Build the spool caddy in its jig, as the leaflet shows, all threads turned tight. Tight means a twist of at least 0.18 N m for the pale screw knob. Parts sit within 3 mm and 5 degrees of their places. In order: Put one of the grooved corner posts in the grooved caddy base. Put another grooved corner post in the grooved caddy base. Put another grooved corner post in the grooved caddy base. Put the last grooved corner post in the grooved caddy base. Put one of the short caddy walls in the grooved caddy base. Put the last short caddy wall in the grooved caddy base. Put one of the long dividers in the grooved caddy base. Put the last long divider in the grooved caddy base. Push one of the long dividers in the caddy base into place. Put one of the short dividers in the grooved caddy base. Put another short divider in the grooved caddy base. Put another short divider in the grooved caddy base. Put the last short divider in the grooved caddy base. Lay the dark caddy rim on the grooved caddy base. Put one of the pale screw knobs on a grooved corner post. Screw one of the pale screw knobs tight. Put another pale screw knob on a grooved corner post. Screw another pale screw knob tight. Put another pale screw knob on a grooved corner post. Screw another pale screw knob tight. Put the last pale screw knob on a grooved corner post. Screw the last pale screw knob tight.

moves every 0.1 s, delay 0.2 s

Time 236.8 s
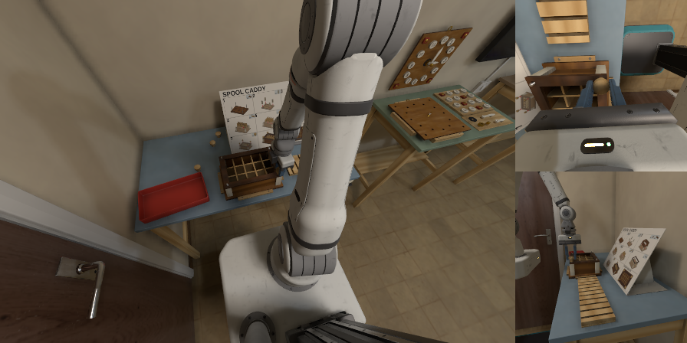C556 R522659356500600500510500401029e525520310

R500499500500560500500
R500499500501560500500
R500499500501560500500
R500499500500556500500
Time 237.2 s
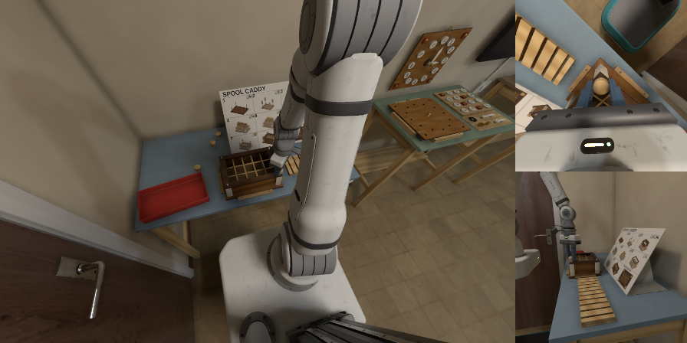C556 R522659356500600500426500432029e525520310

R500499500500536500500
R500499500500515500500
hold
hold
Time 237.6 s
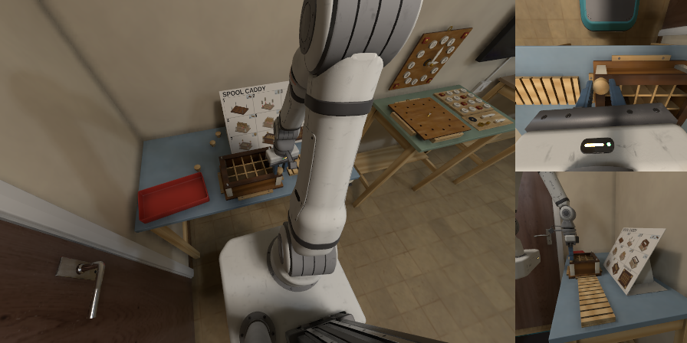C556 R522659356500600500405500469029e525520310

R500499500500498500510
R500499500500493500507
R500499500500475500500
R500499500500455500500
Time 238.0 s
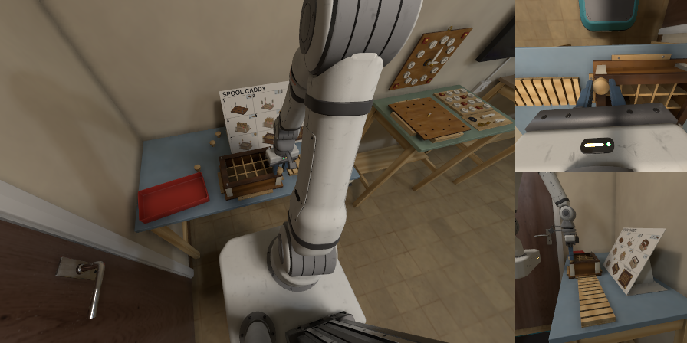C556 R522659356500600500406500466030e525520310

R500500500500444500500
R500500500500441500500
R500500500500441500500
R500499500500441500500
